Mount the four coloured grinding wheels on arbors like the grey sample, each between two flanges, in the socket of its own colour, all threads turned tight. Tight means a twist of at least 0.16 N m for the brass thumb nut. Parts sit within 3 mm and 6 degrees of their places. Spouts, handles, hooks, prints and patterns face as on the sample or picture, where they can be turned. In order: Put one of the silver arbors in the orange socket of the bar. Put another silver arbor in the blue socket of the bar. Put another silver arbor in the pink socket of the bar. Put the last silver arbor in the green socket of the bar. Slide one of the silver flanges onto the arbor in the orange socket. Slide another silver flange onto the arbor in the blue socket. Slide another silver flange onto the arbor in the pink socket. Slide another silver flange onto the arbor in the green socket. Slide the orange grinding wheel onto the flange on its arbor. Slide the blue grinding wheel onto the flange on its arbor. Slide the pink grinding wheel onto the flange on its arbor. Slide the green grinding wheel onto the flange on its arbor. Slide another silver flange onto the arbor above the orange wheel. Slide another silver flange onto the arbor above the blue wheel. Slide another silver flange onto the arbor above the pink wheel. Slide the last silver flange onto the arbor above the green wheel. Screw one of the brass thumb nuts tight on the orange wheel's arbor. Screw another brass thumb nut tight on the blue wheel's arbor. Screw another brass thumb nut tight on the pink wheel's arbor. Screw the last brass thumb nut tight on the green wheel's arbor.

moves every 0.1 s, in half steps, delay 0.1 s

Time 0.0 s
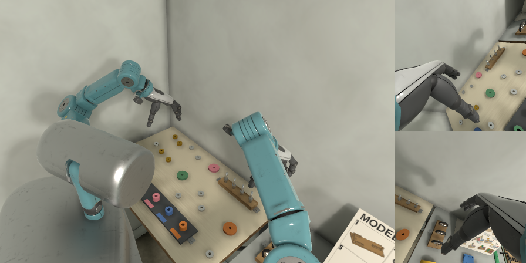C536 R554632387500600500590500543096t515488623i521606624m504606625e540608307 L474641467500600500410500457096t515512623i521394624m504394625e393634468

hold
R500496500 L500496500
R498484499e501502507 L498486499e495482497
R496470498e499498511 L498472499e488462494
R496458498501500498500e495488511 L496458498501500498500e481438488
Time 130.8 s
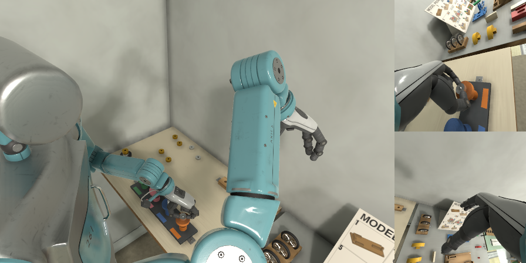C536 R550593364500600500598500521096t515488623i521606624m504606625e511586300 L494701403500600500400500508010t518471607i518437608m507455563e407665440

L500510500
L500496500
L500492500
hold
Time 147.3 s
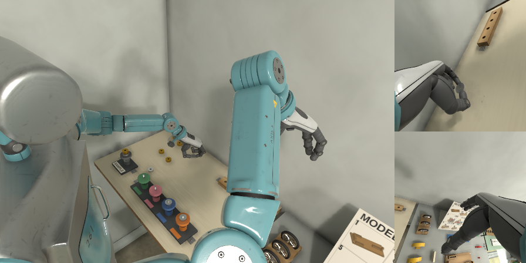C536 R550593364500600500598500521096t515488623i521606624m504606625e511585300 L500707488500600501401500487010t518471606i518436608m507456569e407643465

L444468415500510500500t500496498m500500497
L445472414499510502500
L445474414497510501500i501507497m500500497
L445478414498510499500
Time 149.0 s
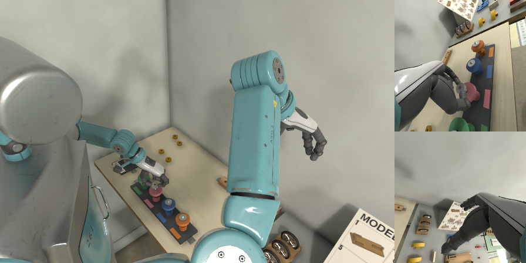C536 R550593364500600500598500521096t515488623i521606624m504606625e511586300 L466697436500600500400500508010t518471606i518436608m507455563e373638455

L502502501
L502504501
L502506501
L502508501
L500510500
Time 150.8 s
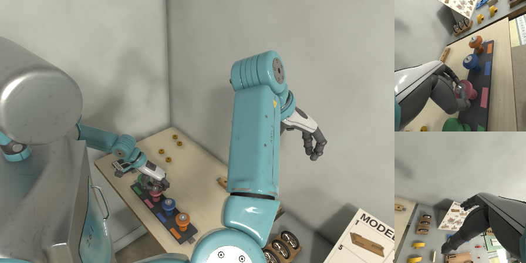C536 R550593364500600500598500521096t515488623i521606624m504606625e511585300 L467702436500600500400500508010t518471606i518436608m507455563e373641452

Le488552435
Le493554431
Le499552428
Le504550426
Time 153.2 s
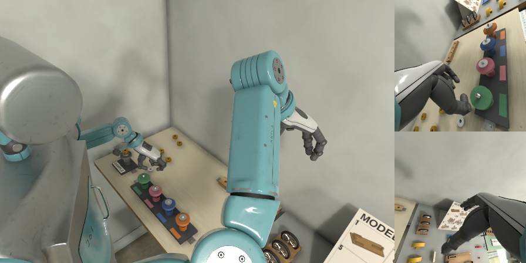C536 R550593364500600500598500521096t515488623i521606624m504606625e511585300 L460698462500600500400500508021t517478607i517428608m507456574e373655436

L479548577
L481554564
L487552543
L494542524
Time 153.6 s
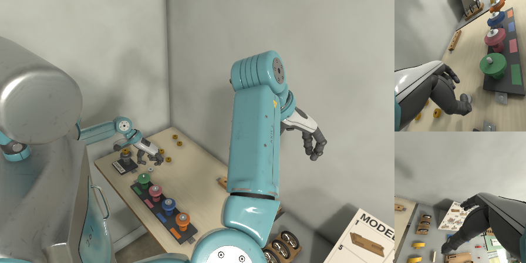C536 R550593364500600500598500521096t515488623i521606624m504606625e511586300 L455708477500600500400500508020t517478607i517429608m507456574e376655439

L498524508
hold
hold
hold
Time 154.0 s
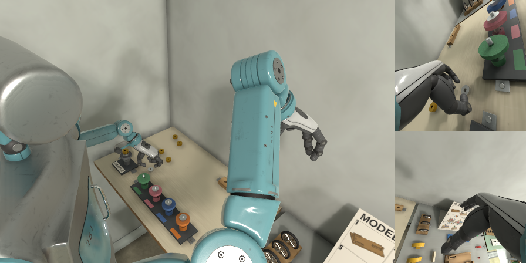C536 R550593364500600500598500521096t515488623i521606624m504606625e511585300 L455712479500600500400500508020t517478607i517429608m507456574e377655439

L500510500
L500520500
L500524500
L500522500
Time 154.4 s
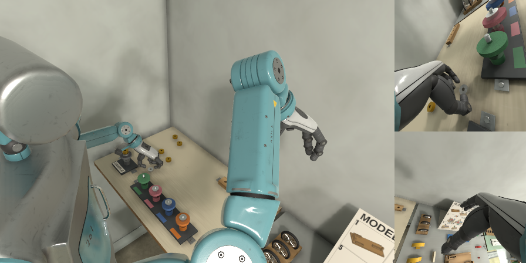C536 R550593364500600500598500521096t515488623i521606624m504606625e511585300 L455716479500600500400500508020t517478607i517429608m507456574e377656439

L500516500
L500512500
hold
Li500499500
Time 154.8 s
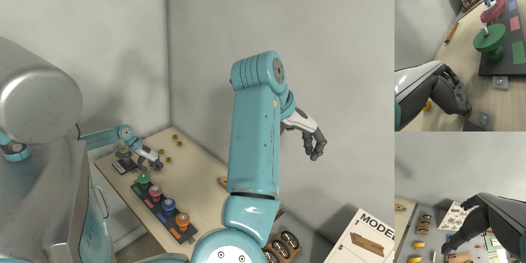C536 R550593364500600500598500521096t515488623i521606624m504606625e511585300 L455718479500600500400500508020t517478607i517429607m507456574e378657439

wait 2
Lt501495500i501504501
hold
Li500505501
Lt500497500i500505500
Li500505500
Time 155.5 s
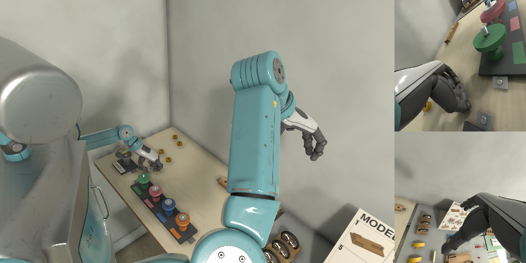C536 R550593364500600500598500521096t515488623i521606624m504606625e511586300 L455718479500600500400500508013t518474607i517434608m507456574e378657439

Lt500498500i501505500
Lt500502499i500501500
L498500499t500499499i500502499m500500499
L499484497t500496498i500503498m500500497
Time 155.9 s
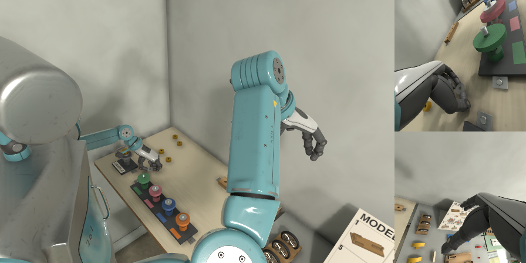C536 R550593364500600500598500521096t515488623i521606624m504606625e511586300 L455718479500600500400500508012t517474607i518437608m507456574e378657438

L500464491i501504498
L499442475t501494498i501506498m500500497
L496430455m500500497
L493430436m500500497
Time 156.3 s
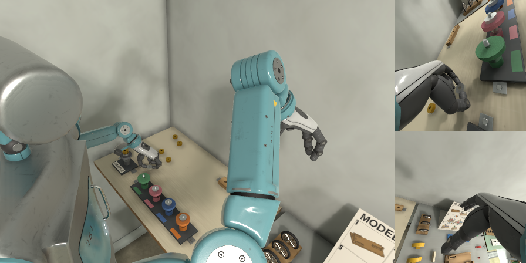C536 R550593364500600500598500521096t515488623i521606624m504606625e511585300 L455709475500600501400500508010t518471606i518436608m507456570e373654437

L492436424m500500497e465494464
L494448420
L495462423i501507497m500500497
L495484439
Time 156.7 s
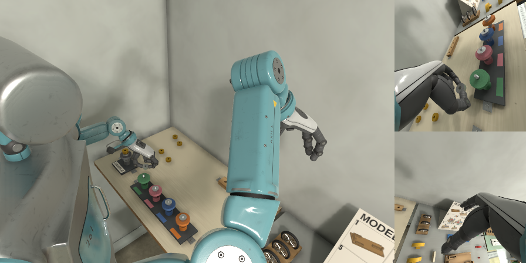C536 R550593364500600500598500521096t515488623i521606624m504606625e511586300 L453697460500600501400500508010t518471607i518436608m507456567e366653430

L497502458t499496498m500500497
L498506479
hold
Lm500499499
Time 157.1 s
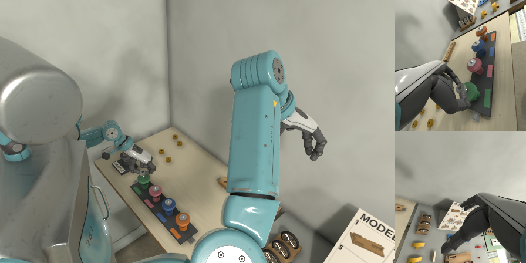C536 R550593364500600500598500521096t515488623i521606624m504606625e511586300 L453696452500600501400500508010t518471607i518436608m507456564e365653426

L500502500
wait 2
L502502501
L504504502
L502506501
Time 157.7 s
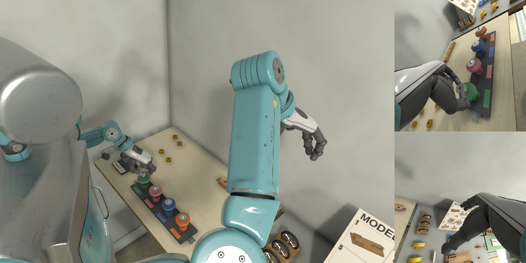C536 R550593364500600500598500521096t515488623i521606624m504606625e511586300 L453697452500600500400500508010t518471607i518436608m507455563e365653426

L500508500
L500510500
L500510500
L500510500
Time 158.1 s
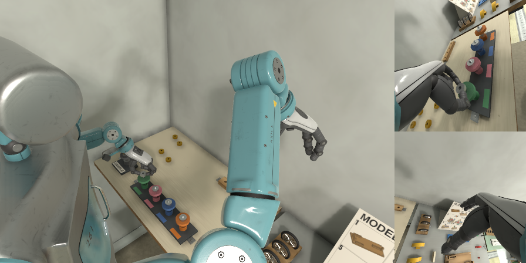C536 R550593364500600500598500521096t515488623i521606624m504606625e511586300 L453698452500600501400500508010t518471607i518436608m507455563e365654426

L500510500
L500510500
L500510500
L500510500
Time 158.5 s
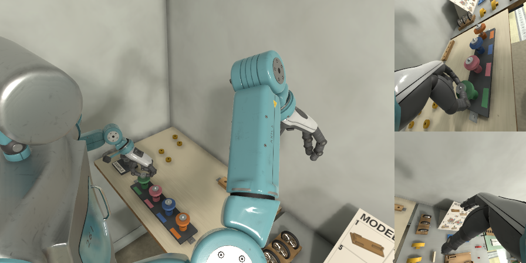C536 R550593364500600500598500521096t515488623i521606624m504606625e511586300 L453701452500600500400500508010t518471607i518436608m507455563e365654425

L500508500
hold
hold
hold
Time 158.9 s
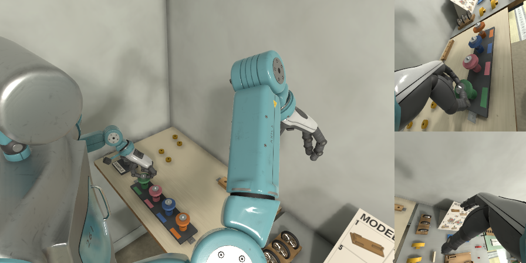C536 R550593364500600500598500521096t515488623i521606624m504606625e511586300 L453702452500600500400500508010t518471607i518436608m507455563e365654425

hold
Lt500498499i501504499
Lt499500500i500501500
Lt500501500i500499500
L500498500t500502500i500498500
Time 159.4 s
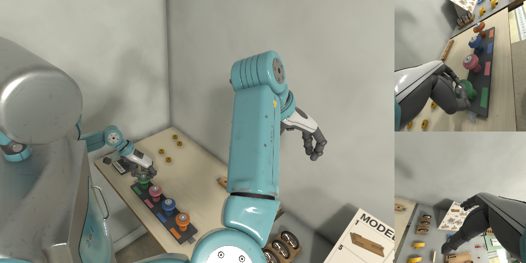C536 R550593364500600500598500521096t515488623i521606624m504606625e511586300 L453702452500600500400500508011t517472607i518436608m507455563e365654425

L500484500t500503501i500497500
L501468503t500504501i500497500
L505458512t499505499i499494499m500501504
L512456524t499504499m500502507
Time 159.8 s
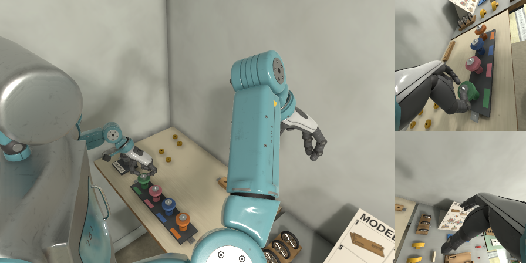C536 R550593364500600500598500521096t515488623i521606624m504606625e511586300 L453696453500600501400500508017t517476607i517432608m507456564e365653427

L517456538t499502499m500502507
L518460543i500499500m499500506
L518476539m499499504
L514492530m500499503
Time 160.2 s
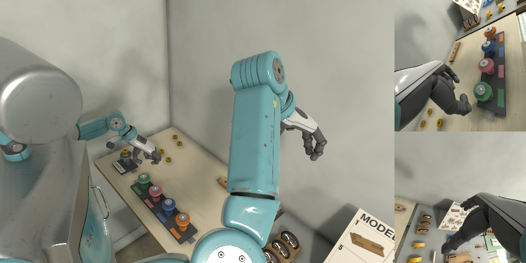C536 R550593364500600500598500521096t515488623i521606624m504606625e511586300 L457689461500600500400500508020t516478606i517428607m506457572e369652437

L507498517
Lm500500501
hold
hold
Lt500500501i500499502m500500501
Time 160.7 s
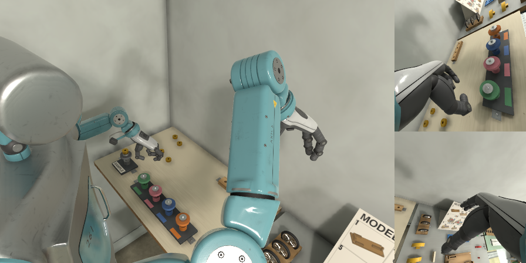C536 R550593364500600500598500521096t515488623i521606624m504606625e511586300 L458688463500600500400500508021t516478606i517428607m506456574e370651438

Lt501505509i500492511m500499512
Lt503517516i501480517m499490532
Lt500527515i503472513m499461546
Lt500528508i506477505m501441537
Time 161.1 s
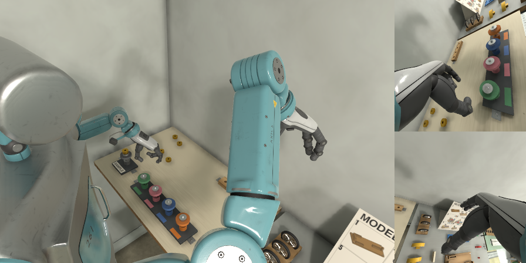C536 R550593364500600500598500521096t515488623i521606624m504606625e511586300 L458688463500600500400500508052t518494622i518407624m505446607e370651438

Lt498517501i506488500m501455518
Lt498507499i504495499m501474502
Lt498503499m501488500
Li501499500
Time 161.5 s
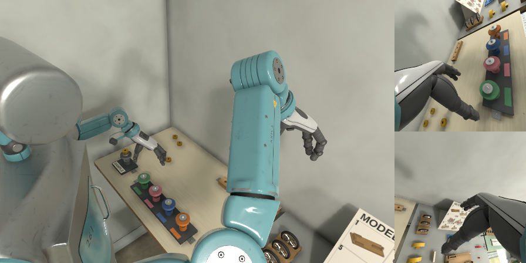C536 R550593364500600500598500521096t515488623i521606624m504606625e511586300 L458688463500600500400500508096t516511623i523394624m506397625e370651438

Lm500496500
L503498508500498500500t500490502i500510502m500508500
L510494525500492500500t500484502i500512502m500512500e516508508
L521496547500482500500t500484501i500512500m500512500
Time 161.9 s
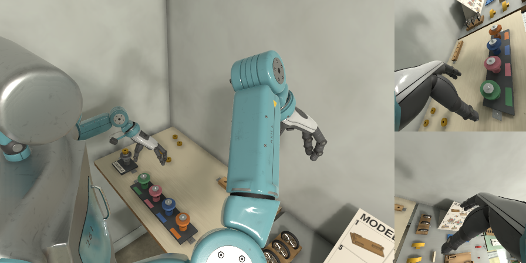C536 R550593364500600500598500521096t515488623i521606624m504606625e511586300 L458688465500600500400500506087t515504625i524403626m507401625e371652439

L531502567500474500500t500489500i500510500m500512500
L537512582500470500500t500490500i500510500m500512500
L540518588502468501500t500488500i500511500m500512500
L541522591502468501500t500488500i500510500m500512500
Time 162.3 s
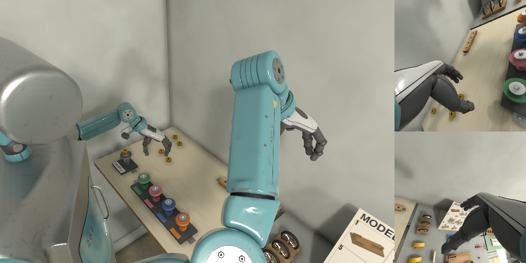C536 R550593364500600500598500521096t515488623i521606624m504606625e511586300 L466690481499600500401499485058t515489625i524416626m506416625e381654445

L541522591503468499500t500491500i500510500m500511500
L539526590501466498500t500499500i500501500m500502500
L539528590501466498500i500501500m500501500
L539530590502468501500t500501500i500502500m500501500
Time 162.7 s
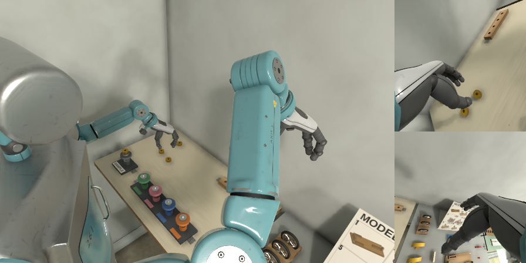C536 R550593364500600500598500521096t515488623i521606624m504606625e511586300 L474695500500600499407499462045t515482625i524422626m506423626e394655451

L539532590502468501500t500496499i500505499m500504499
L538534587503468499500t500498500i500502500m500502500
L535536581503470499500t500497500i500502500m500501500
L531536567503476499500t500494499i500503499m500503499
